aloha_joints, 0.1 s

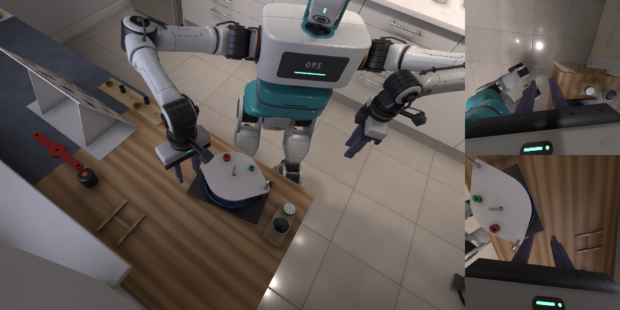R joints 125 60 -118 97 -73 91 -6, 458 -356 962, 0 1 -100, 62 -79 -1, 45. L joints 124 40 -101 119 117 -87 -31, 350 140 996, 0 0 -100, 96 -29 0, 34. Torso joints 300. Base. Camera 820 -272 1647, -54 5 -84, -3 100 8
[2.160, 0.705, -1.771, 2.085, 2.050, -1.525, -0.544, 0.26, 2.175, 1.053, -2.066, 1.686, -1.273, 1.580, -0.101, 0.35, 0.300, 0.000, 0.000, 0.000]

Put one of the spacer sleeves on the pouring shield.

[2.162, 0.705, -1.770, 2.083, 2.053, -1.527, -0.545, 0.26, 2.181, 1.141, -2.147, 1.740, -1.332, 1.523, 0.119, 0.35, 0.299, 0.000, 0.000, 0.000]
